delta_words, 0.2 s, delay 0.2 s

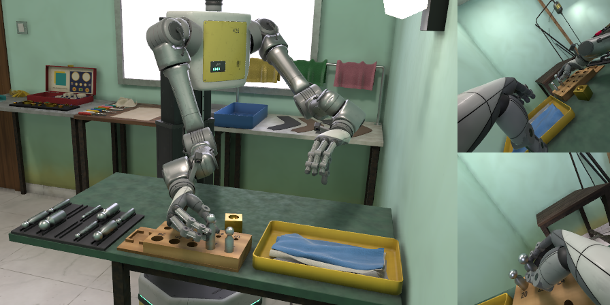R -33 447 909, 74 38 -56, -60 -1 -80, 15, tips 16 34 134, 26 65 136, 8 66 135, -11 47 60. L 243 375 1110, -25 87 -42, 44 49 75, 93, tips 10 4 133, 25 -106 136, 6 -106 136, -11 -107 132. Base. Camera 1303, 1 28 96, 100 -2 0

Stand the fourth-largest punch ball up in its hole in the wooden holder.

R left 1 down 8 tipaway 0 close 15t500534486i497481492m498485493r500500500 L right 0 open 1t500500500m500500500r500500500 B500500500
